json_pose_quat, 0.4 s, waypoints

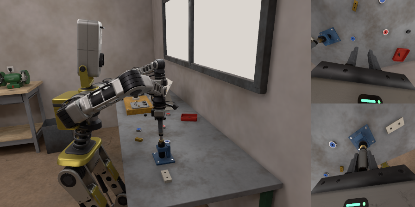R 392 39 183, 0 0 -100, 0 -100 0, 24. L 374 294 288, 1 0 -100, 23 97 0, 30. Base. Camera 504 -1006 662, -12 95 -30, 99 11 -5
{"right": {"position": [0.392, 0.039, 0.183], "rotation": [0.001, 1.000, -0.001, 0.002], "gripper": 0.024}, "left": {"position": [0.374, 0.294, 0.288], "rotation": [0.004, 0.118, 0.993, 0.000], "gripper": 0.030}, "base": [0.000, 0.000, 0.000]}

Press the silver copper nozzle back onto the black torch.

{"right": {"position": [0.393, 0.039, 0.172], "rotation": [0.001, 1.000, 0.000, -0.001], "gripper": 0.000}, "left": {"position": [0.375, 0.294, 0.288], "rotation": [0.003, 0.118, 0.993, 0.000]}}
